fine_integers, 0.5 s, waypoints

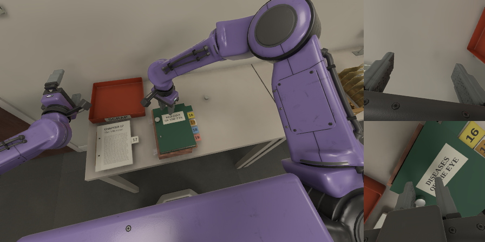R 508 -33 109, 0 0 -100, -72 -69 0, 34. L 573 292 261, 99 0 -15, -15 0 -99, 94. Base. Head -12 60. Camera 115 -14 684, 48 -10 -87, -21 -98 0
50768,-3345,10873,-28881,12305,-8,3424,57346,29227,26101,-13178,13176,-11349,9400,0,0,0,-2128,10523

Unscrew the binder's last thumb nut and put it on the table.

48449,1765,11083,-25593,18193,74,3424,57324,29215,26120,-13172,13182,-11357,9400,-3,0,-2,-2129,10521
